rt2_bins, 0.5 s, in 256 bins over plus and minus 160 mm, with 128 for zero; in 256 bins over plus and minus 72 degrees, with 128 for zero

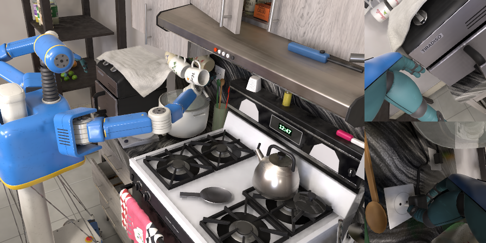R 875 -153 248, 91 1 41, 21 84 -49, 21, tips 35 41 121, 17 83 125, 1 71 127. L 306 321 217, 0 0 -100, -100 0 0, 96, tips 15 12 123, 21 -106 124, 4 -106 125. Base. Camera -397 -1432 1000, 56 66 -51, 78 -62 4

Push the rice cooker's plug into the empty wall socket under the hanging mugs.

0 135 127 124 122 126 125 237 128 128 128 128 128 128 128 128 128 128 128 128 128 128 128 0 128 128 128 128 128 128 128 128 128 128 128 128
